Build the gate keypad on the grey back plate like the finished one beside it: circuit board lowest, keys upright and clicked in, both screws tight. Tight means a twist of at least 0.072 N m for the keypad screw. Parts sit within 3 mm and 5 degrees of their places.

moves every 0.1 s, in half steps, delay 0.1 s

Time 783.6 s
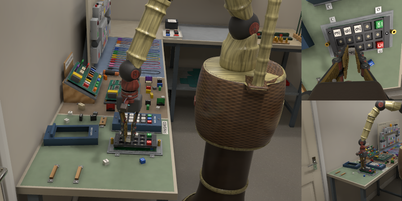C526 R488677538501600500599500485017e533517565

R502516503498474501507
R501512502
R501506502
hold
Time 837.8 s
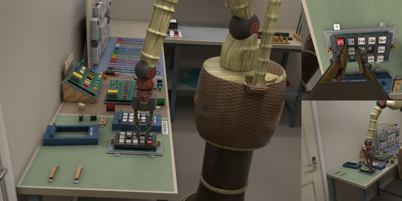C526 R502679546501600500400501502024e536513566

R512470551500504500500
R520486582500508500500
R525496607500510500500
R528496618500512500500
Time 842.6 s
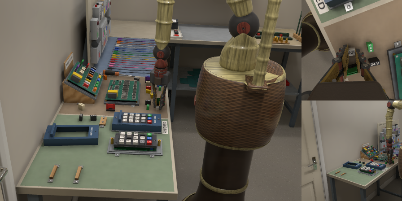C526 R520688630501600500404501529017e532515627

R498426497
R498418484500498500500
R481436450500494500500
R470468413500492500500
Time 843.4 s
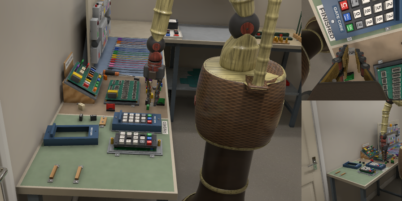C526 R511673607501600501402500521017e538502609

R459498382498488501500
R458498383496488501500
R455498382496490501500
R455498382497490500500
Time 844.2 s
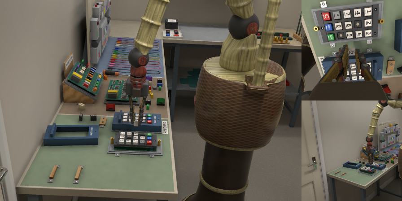C526 R494673561500600501400500506017e535508579

R473504428497492500500
R480510445
R489518468498496501500
R495518486
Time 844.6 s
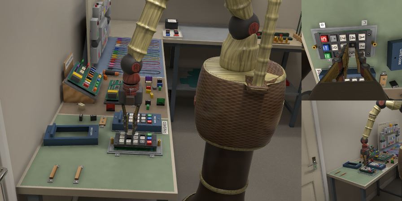C526 R489674547501600501400501502017e533512570

R502514499
hold
hold
R503496500
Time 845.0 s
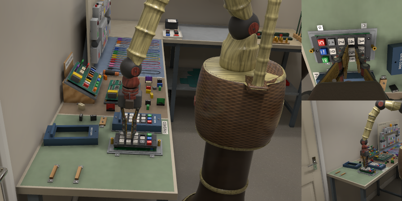C526 R488677546500600500400500501017e532515569

hold
R501498502
R502504503
R502506503500500500510
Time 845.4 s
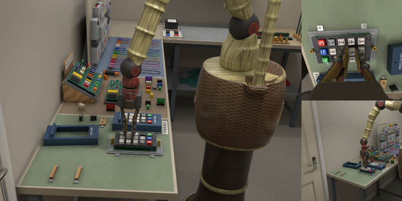C526 R488677546500600500400500501017e532515569

R504508502500500500507
R502504503
hold
hold
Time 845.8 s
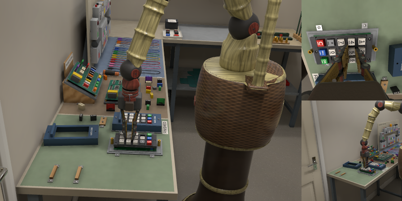C526 R488679546500600500400500501020e531517568

hold
hold
R503498500
hold
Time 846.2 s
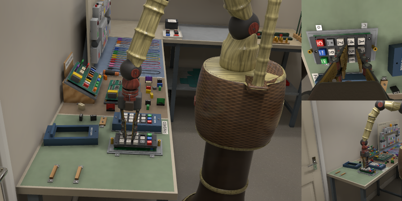C526 R488679546500600500400500501024e531516568

hold
hold
R505482511500508500503
R509468526500522500500
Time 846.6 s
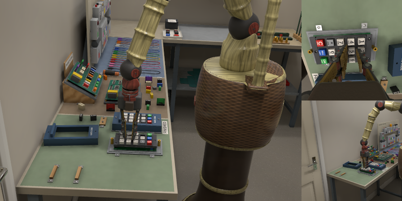C526 R488679546500600500400500501024e531516568

R514468561498552501500
R522484595498582501500
R526496622499602498500
R525496627500610500500
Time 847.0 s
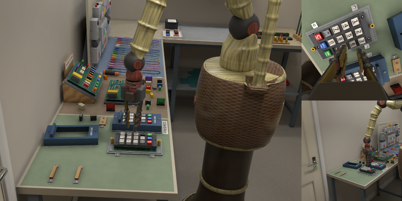C526 R491675559500600500409500541027e533511575

R526498632500614500500
R530498631500614500500
R530496631500614500500
R527496631502614499500
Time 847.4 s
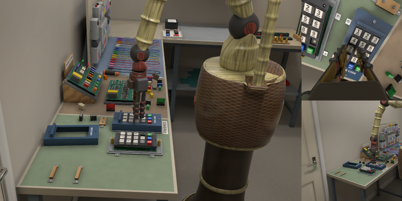C526 R496675585500600499464501593027e532508591

R527498631502616499500
R527498631502616499500
R529498632502614499500
R529496632503614500500
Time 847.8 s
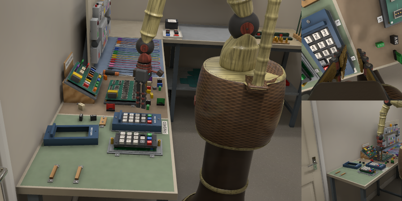C526 R501675611500600499542501591027e533506608

R527496633503614500500
R527496633503614500500
R527498633502614499500
R529498632502614499500
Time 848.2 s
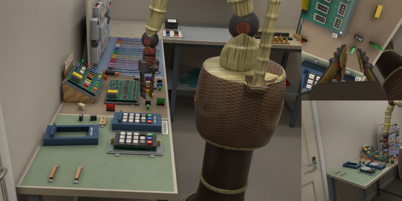C526 R506675637499600499594501534027e536506626

R527496633502614499500
R529496632502614499500
R527496631503614500500
R527498626503612500500
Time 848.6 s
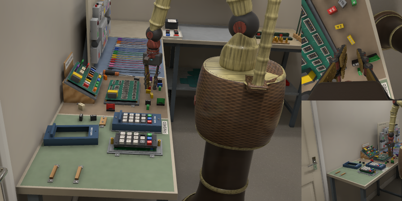C526 R511675663500600499590500457027e541507643

R524498618502604499500
R522498605502592499500
R516504584503574498500
R513514562503556498500
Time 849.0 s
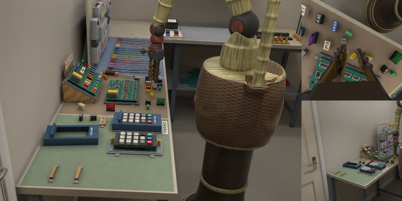C526 R515675686500600499542499409027e547510657

R508524536503532500500
R503526515503514500500
R501516502
hold
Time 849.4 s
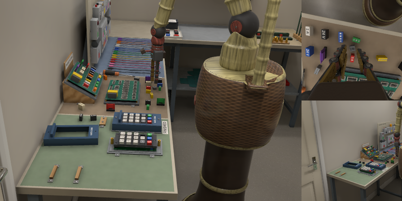C526 R516680692500600500522500402027e547514663

hold
hold
hold
hold
hold
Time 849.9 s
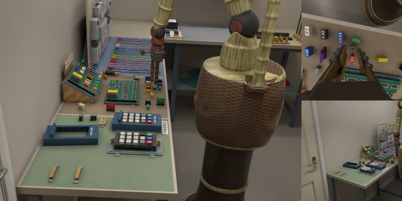C526 R516680692500600500522500402027e547515663

R502496496
hold
R502496496
R500496497
hold
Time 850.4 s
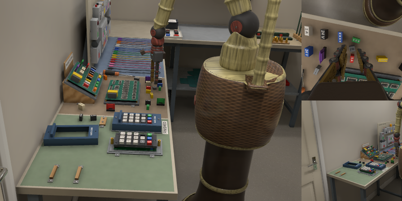C526 R516680692500600500522500402027e547515663

hold
R500508497500498500500
R500522497500496500500
R502530496
R500528497500498500484
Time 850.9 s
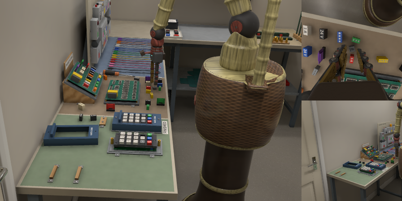C526 R516683692500600500523500403027e545517664

R500520497
R500514497
R503506498
hold
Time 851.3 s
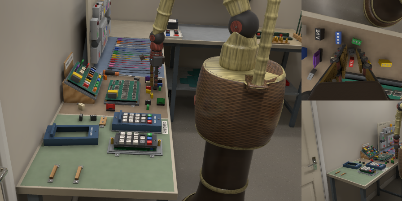C526 R516688692501600500524500403021e544521665

hold
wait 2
R502498499501500502490
hold
hold
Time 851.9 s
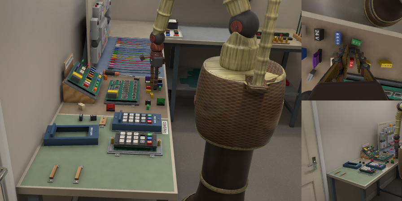C526 R516688692500600500524500403017e544521666

R502476499
R500452497
R500424493500494500500
R501416477499484498500
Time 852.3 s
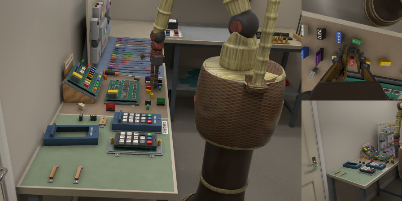C526 R516684692500600501524501403017e545518664

R495434442499450498500
R490468404499416498500
R487492379500396500500
R485498373500390500500
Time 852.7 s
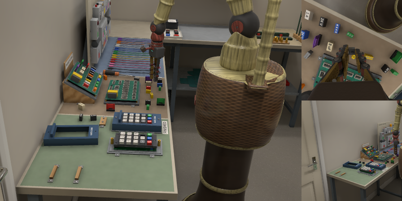C526 R515672682500600500553500415017e548507654

R488498373500388500500
R489498372499388498500
R488498373497390500500
R488498373497390500500
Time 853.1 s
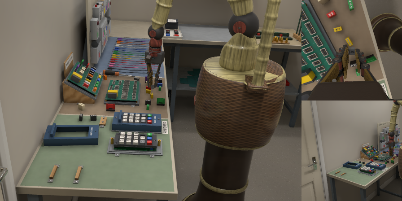C526 R512672657500600502597500475017e544504640

R488498373497388500500
R488498373497388500500
R488498373497388500500
R488498373497388500500
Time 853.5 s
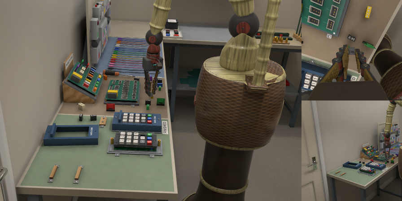C526 R510672633500600501587500548017e540503624

R488498373497388500500
R489498375497390500500
R489498375497390500500
R489498375498388501500
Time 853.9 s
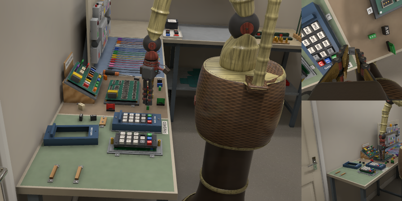C526 R507672608500600501530499595017e538503607

R487498376498388501500
R487498376497388500500
R488498378499390498500
R488498381499392498500
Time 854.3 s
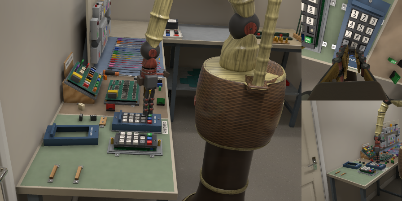C526 R505672583500600501455499590017e539504591

R491498391497402500500
R492498403497412500500
R493502421497428500500
R496508439497444500500
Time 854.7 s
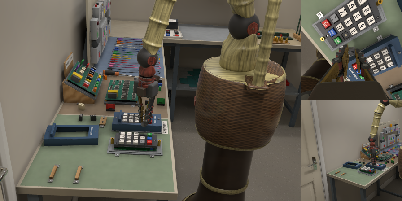C526 R503672561500600501409500541017e540506578

R499518464497466500500
R501522484498484501500
R503516498
R501504502
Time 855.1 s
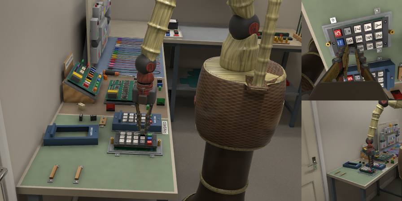C526 R502676553501600500401501515017e538510572

hold
hold
hold
hold
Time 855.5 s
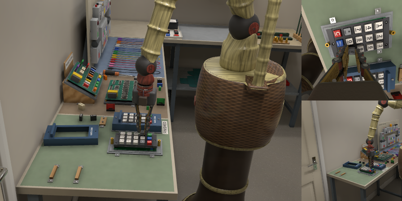C526 R502677552500600500401500515017e538511572

hold
R502496503
hold
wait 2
R504502505500486500500
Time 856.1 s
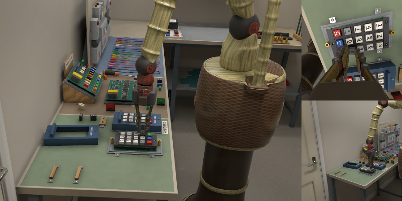C526 R502677553500600500401500515017e538511572

R505506506500474500510
R504508505500478500507
R502506503500488500500
hold
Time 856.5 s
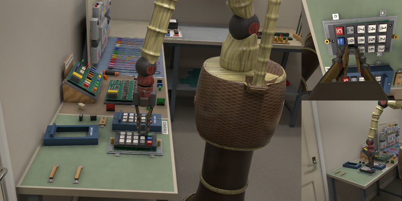C526 R502678553500600500400500502017e537512572

R501500502
hold
hold
hold
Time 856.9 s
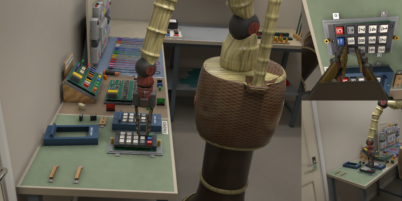C526 R502679553500600500400500501024e537512572

hold
hold
R511486502499500496476
R522478499499500488500
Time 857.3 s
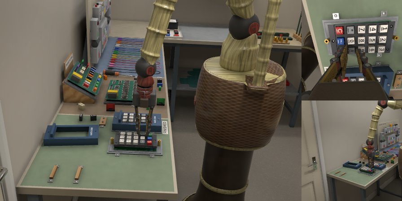C526 R502679553501600500400501501024e536512572

R532480499499500481500
R539492499501500477500
R534502500500500480500
R522506499499500486500
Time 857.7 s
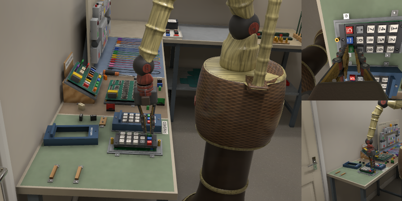C526 R508676553513599500401513501013e536511572

R511504502
R507502503
R504508502
R504520502
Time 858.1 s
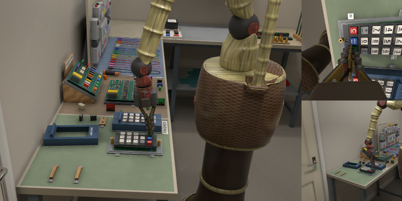C526 R510678553518598500402518501000e535513572

R501528502
R500526503
R501526502
R500520500
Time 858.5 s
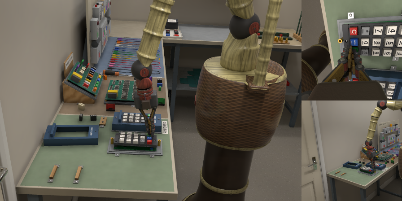C526 R510680553518598499402518501000e533516571

R500504500
R500484497
R501478487
R504478478
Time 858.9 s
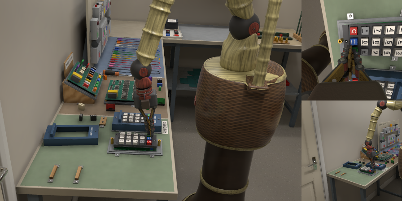C526 R510679552518598500402518501000e534515571

R508488470
R505496469
R503512480
R501522494
